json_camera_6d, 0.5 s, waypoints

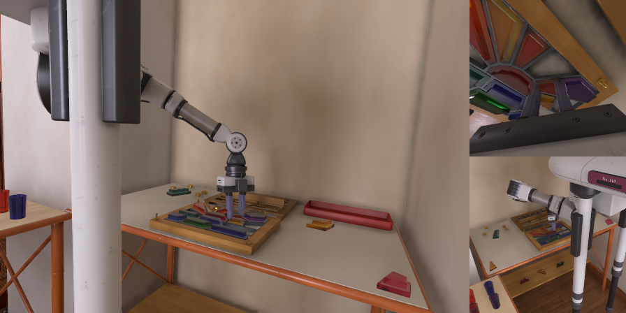R 3 182 819, 0 100 0, 88 1 47, 28. Base. Camera 297, 6 -99 -10
{"arm": {"position": [0.003, 0.182, 0.819], "rotation": [-0.473, 0.002, 0.881, 0.881, 0.006, 0.473], "gripper": 0.028}, "base": [0.000, 0.000, 0.000]}

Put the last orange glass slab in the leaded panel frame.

{"arm": {"position": [0.003, 0.183, 0.819], "rotation": [-0.473, 0.003, 0.881, 0.881, 0.007, 0.473], "gripper": 0.043}, "base": [0.000, 0.000, 0.000]}
